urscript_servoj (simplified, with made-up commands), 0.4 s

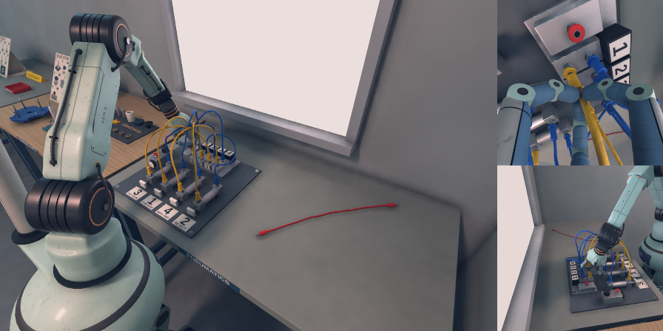R joints -31 35 97 143 -45 -72, 503 196 102, 24 -30 -93, 59 -72 38, 5, tips 0 -10 133, 10 6 134, -9 5 133. Torso joints 303. Base. Camera -125 -522 693, 65 46 -60, 57 -82 -1
servoj([-0.5395, 0.6135, 1.6993, 2.5036, -0.7917, -1.2525])
rq_move(246)
set_thumb([0.000, -0.010, 0.133])
set_index([0.010, 0.006, 0.134])
set_middle([-0.009, 0.005, 0.133])
set_torso([0.303])
set_base([0.000, 0.000, 0.0000])

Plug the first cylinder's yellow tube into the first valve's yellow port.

servoj([-0.5383, 0.6212, 1.6939, 2.5025, -0.7909, -1.2519])
rq_move(255)
set_thumb([0.000, -0.004, 0.131])
set_index([0.003, 0.001, 0.130])
set_middle([-0.002, 0.001, 0.130])
